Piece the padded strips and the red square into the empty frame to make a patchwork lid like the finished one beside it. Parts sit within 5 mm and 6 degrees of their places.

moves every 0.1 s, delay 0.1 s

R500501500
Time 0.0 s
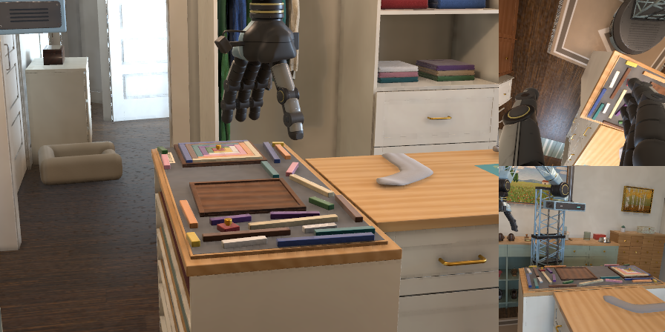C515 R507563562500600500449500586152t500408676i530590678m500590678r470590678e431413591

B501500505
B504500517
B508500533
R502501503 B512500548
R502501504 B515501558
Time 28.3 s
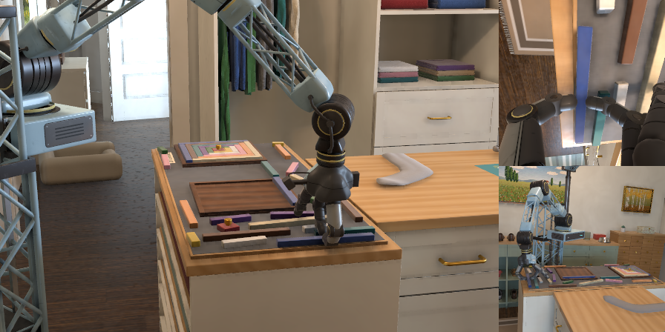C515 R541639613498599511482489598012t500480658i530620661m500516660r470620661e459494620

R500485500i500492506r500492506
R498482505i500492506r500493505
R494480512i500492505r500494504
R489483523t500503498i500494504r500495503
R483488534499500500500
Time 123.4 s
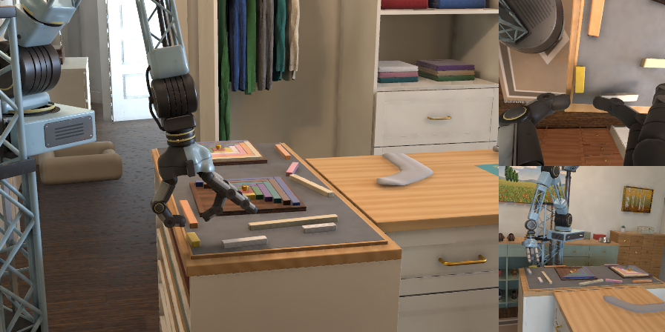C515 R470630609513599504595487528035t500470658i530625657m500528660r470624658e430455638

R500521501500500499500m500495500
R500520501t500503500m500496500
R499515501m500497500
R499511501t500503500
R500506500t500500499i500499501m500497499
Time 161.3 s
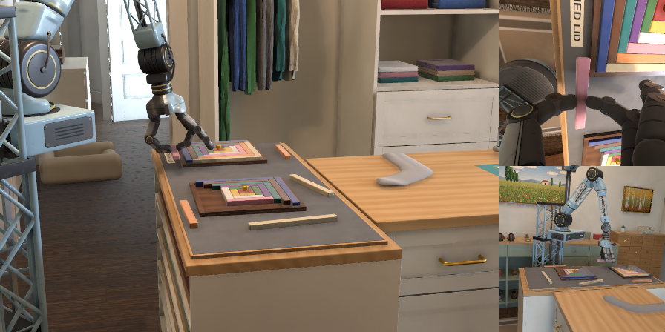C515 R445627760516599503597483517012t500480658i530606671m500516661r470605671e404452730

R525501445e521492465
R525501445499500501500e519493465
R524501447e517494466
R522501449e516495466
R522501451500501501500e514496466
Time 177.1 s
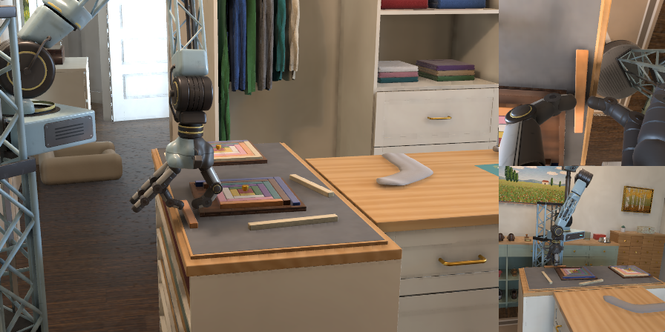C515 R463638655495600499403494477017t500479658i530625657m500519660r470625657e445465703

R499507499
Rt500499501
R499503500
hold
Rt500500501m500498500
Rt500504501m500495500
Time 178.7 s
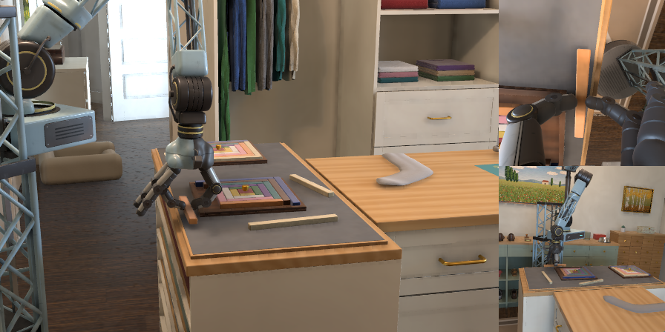C515 R463634655495600499403495477012t500480658i530613666m500516660r470614666e443464704

R501482505500487500500i500494504r500496502
R503486508500479500500
R504490511500471501500
R505495513500464501500t500503498i500498501r500495503
R505498515500460501500
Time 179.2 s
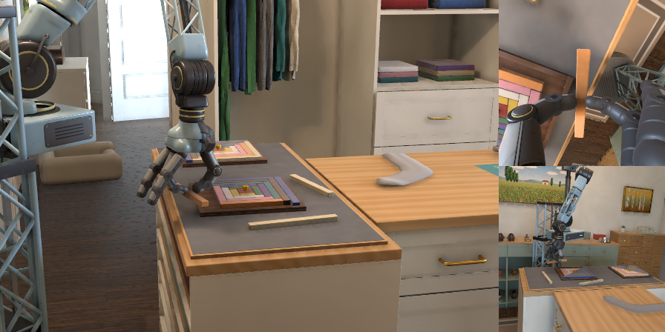C515 R464627660495600497421494438012t500480658i530607670m500516660r470609668e434457705

R505500515499458501500
R504501516499458500500
R504502517500458500500
R505501515500458500500
R505501515500458500500
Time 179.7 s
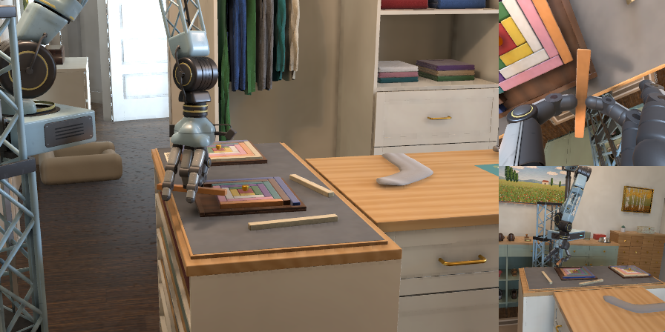C515 R467627667498600493479493402012t500480658i530606671m500516660r470606671e431454702

R505501516500458500500
R504501515500458500500
R504501515500457500500
R505502515500457500500
R505501515500458499500
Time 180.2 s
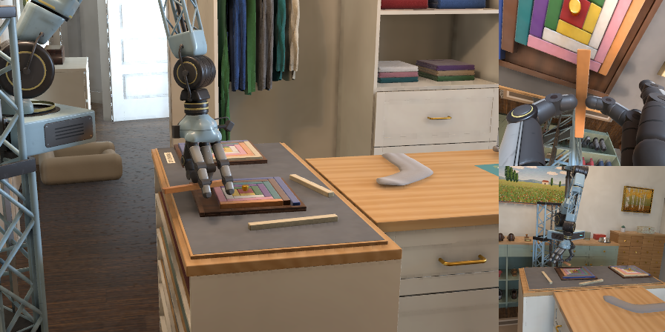C515 R469627675504600493554492417012t500481658i530606671m500516660r470606671e429451697

R505501515500458499500
R504501515500458499500
R504501515500458500500
R504501514501459500500
R505501512501465499500
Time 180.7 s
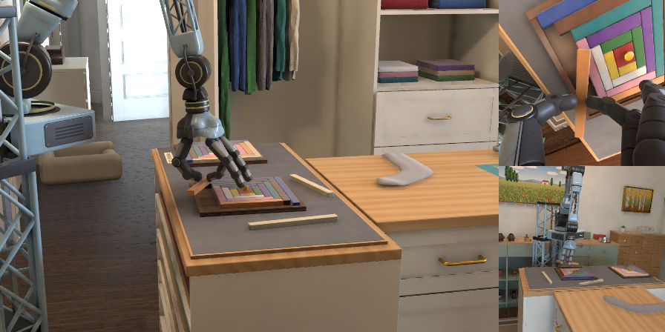C515 R472627683509600497597491479012t500481658i530606671m500516660r470606671e429450689

R504501509501473499500
R502501507501482500500
R501501504501489500500
hold
R500501501500499500500
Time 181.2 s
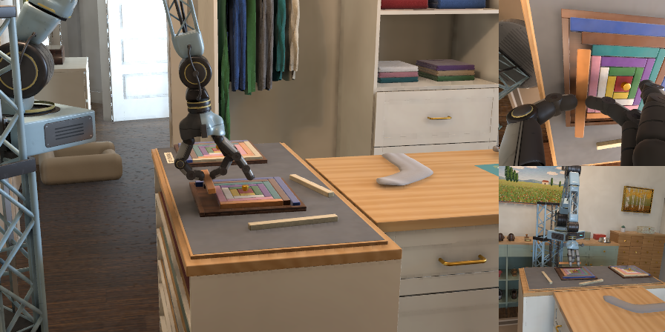C515 R473627687510599502598490517012t500481658i530606671m500516660r470606671e430450681

hold
R500501500
hold
hold
hold
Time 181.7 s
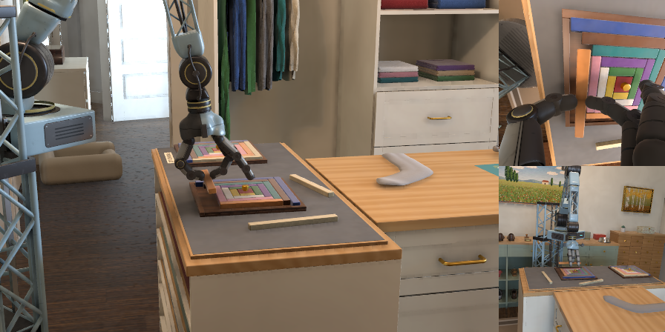C515 R473627687510599502598490517012t500481658i530606671m500516660r470606671e430450682

R501507500
R503514500
R503518501
R502517501
R500515500
R500512501
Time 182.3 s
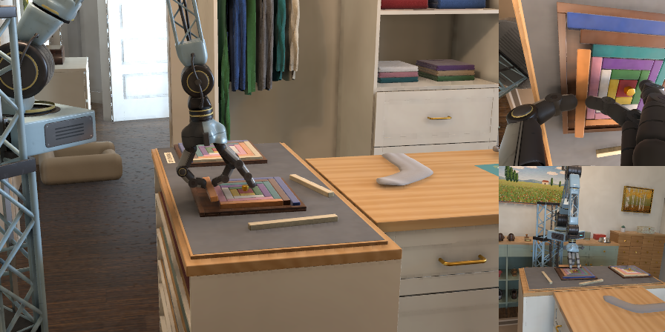C515 R474634688510599502598490517012t500481658i530606671m500516660r470606671e438455683

R503509504
R504505506
R503504504i500499500m500497499
R501504501
R501504500
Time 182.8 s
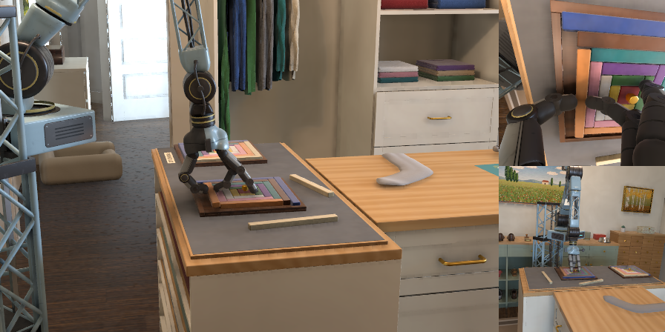C515 R476637689510599501598490517012t500481658i530606671m500516661r470606671e441458684

hold
hold
hold
R501500500t500501500m500499500
R501493500t500499500m500501500
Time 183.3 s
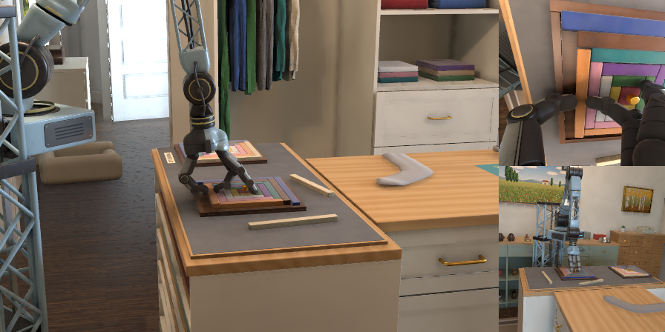C515 R476637689510599502598489517012t500480658i530606670m500516661r470606671e441458684

R502486501
R507482504500499500500t500498500m500502500
R515483508500498500500t500496500i500509495m500505500r500508495
R527487514500496501500t500497500i500514491r500513491
R536491518500495501500i500515490r500515490
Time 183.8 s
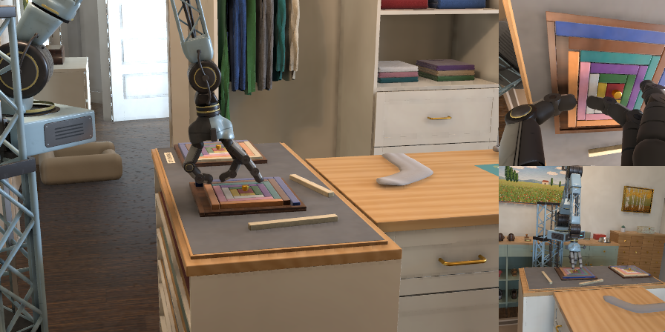C515 R480629692510599502598490519017t500478658i530610668m500519661r470609669e435453684

R544495523500494501500i500511492r500511491
R549498526500493500500i500506495r500507494
R552500527500493500500i500503497r500504496
R552501527500493500500i500503497
R552502528500492500500r500502499
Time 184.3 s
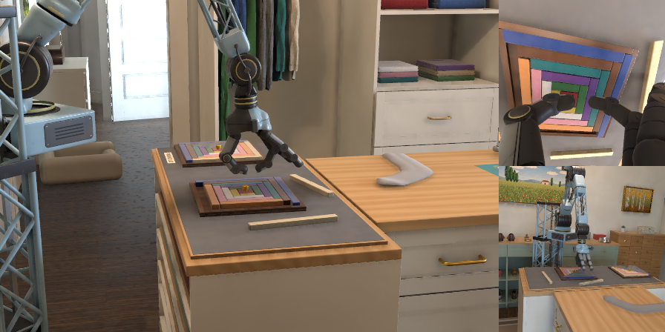C515 R504627704508600502595491530021t500477658i530621660m500521661r470623658e441458689

R552502527500492500500i500505496
R552501527500493500500m500500499
R551501526500493500500i500503497
R543501523500494499500
R534501518500495499500
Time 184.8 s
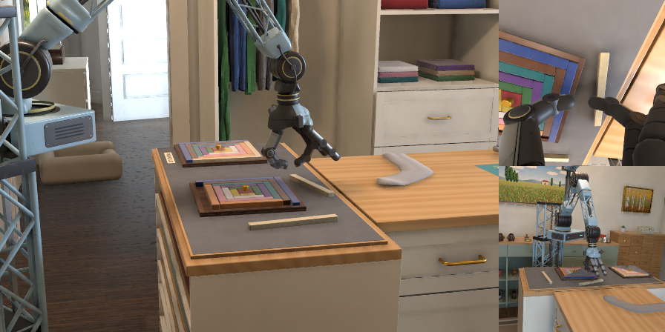C515 R531627718506600503590493543021t500477658i530625657m500521660r470625657e453471694

R522501512
R513501507501498499500
R506501503
hold
hold
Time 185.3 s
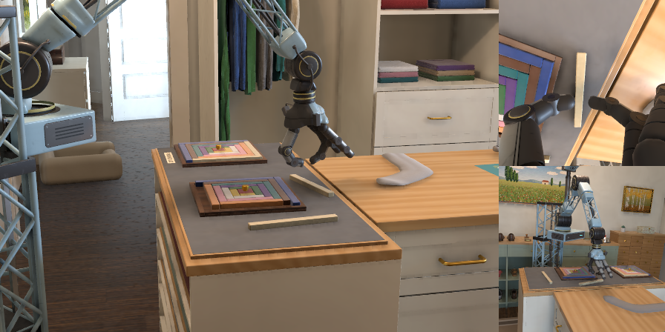C515 R540627723507600504588492547021t500477658i530625657m500521660r470625657e458477696

hold
hold
R502511494e504504494
R505521489500501500500e510510492
R507528486
R507526489
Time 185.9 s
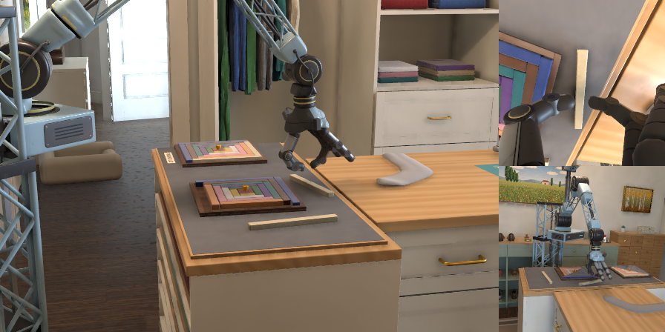C515 R541631721507600503588492546021t500477658i530625657m500521660r470625657e461479694

R503520494
R501513498
R499507499
hold
hold
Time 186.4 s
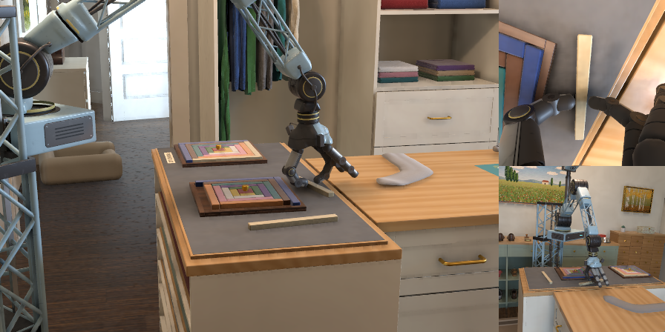C515 R543640718507600504588492546021t500477658i530625657m500521660r470625657e465485693

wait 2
Rt500502500m500499500
Rt500505500m500495500
hold
Rt500504500m500495500
Rt500501500m500499500
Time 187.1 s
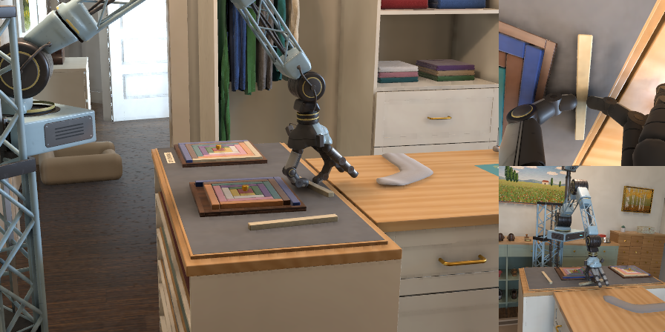C515 R542640717507600504588492546014t500480658i530625657m500517660r470625657e465485693

Rt500500499i500498502m500498499r500499501
R500500500t500501499i500493506m500497498r500495504
R500497500t500502499m500495498r500493506
R500493500i500492506r500492506
R500487500t500502499i500492506m500497499r500492506
R499483499500499500500t500503499i500492506m500497499r500492506
R494481493500495500500i500492505r500492505
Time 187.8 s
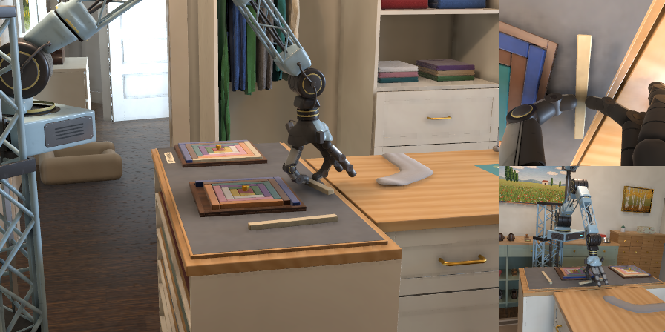C515 R543635717507600504588492546012t500480658i530615665m500516660r470615665e463482692

R488482485500490500500i500493505r500493504
R480485473500482500500
R473489465500476500500i500496502m500496498r500497502
R467494458501472500500
R465497456501471500500
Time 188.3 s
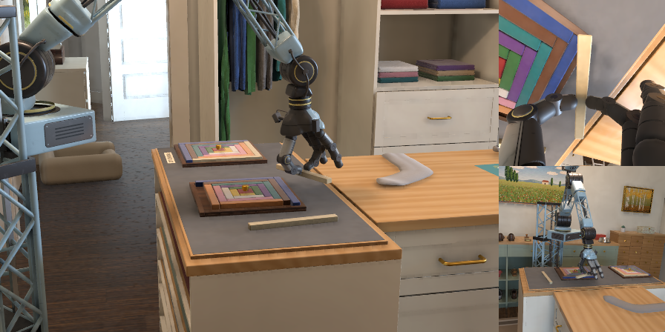C515 R533627705507600505571491570012t500481658i530606671m500516660r470607670e456471676

R465499455501470501500
R465501457500470501500
R466501457501471501500
R466501457501471500500
R467501457501471500500
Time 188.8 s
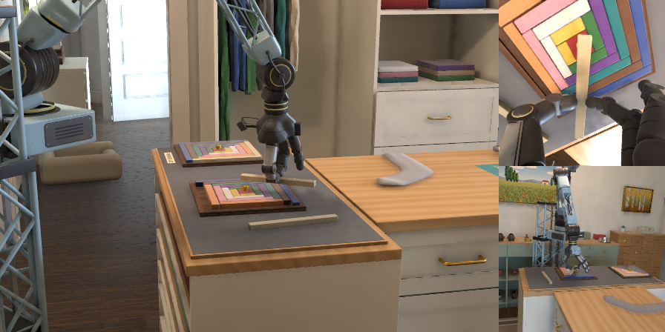C515 R516627685503600509530491595012t500481658i530605671m500516660r470606671e450466656

R470501461501474501500
R474501467500478501500
R482501477500484500500
R489501487500490501500
R496501494500496501500
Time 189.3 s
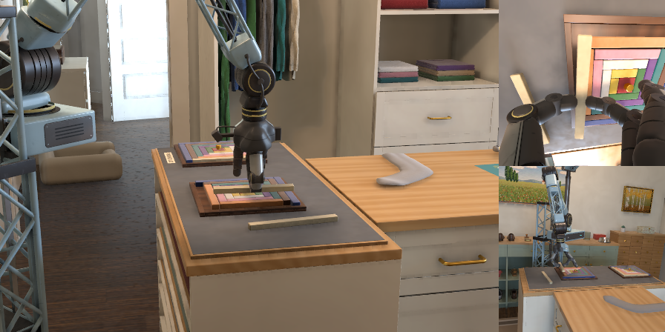C515 R501627666499599510485490598012t500481658i530605671m500516660r470606671e441464636

hold
hold
hold
hold
R499508500
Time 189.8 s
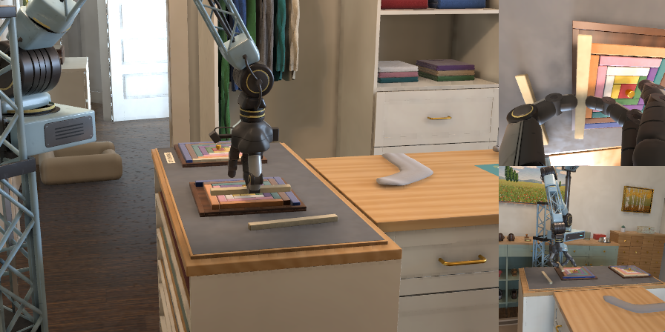C515 R501627665498599510483490598012t500481658i530605671m500516660r470606671e441464636

R499515501
R499519501
R500517501
R500514500
R500511501
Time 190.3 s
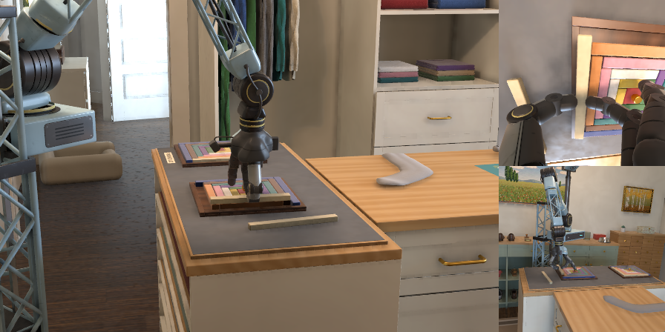C515 R500633665498599510483490598012t500481658i530605671m500516660r470606671e445468636

R503507505
R504504507
R503504506
R501506502
hold
